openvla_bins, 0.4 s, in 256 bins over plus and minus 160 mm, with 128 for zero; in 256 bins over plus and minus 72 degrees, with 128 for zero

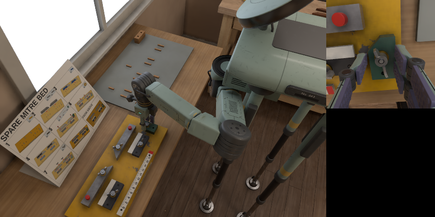R -71 62 1147, -1 61 79, 49 -69 54, 39. Base. Camera 1007, 1 -61 -79

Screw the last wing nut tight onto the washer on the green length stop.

128 128 128 128 132 133 18 128 128 128
